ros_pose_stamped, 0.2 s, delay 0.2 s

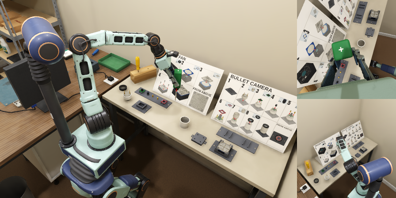R 490 -170 255, 25 -41 -88, -88 -48 -2, 41. Base. Camera -424 -647 1008, 61 45 -66, 58 -81 -1
pose: {position: {x: 0.4905, y: -0.1699, z: 0.2547}, orientation: {x: 0.832, y: -0.495, z: 0.218, w: 0.118}}
gripper: {position: 0.0409}
base: {forward: 0.0000, left: 0.0000, turn_left: 0.000}

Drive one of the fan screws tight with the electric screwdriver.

pose: {position: {x: 0.4570, y: -0.2650, z: 0.2563}, orientation: {x: 0.788, y: -0.563, z: 0.209, w: 0.140}}
gripper: {position: 0.0276}
